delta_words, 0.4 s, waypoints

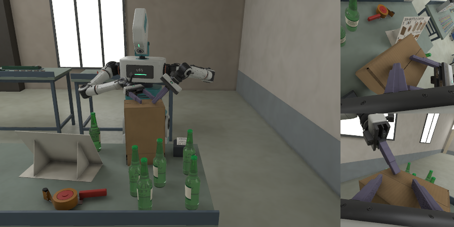R -134 465 1530, 64 22 -74, -76 0 -65, 88. L -87 462 1487, -68 72 -10, -70 -62 36, 0. Base. Camera 1592, 0 34 94, 100 -1 0

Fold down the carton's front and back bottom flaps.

R up 15 near 5 tipaway 1 tipleft 1 L right 30 up 40 near 10 tipright 1 open 40 B499500500
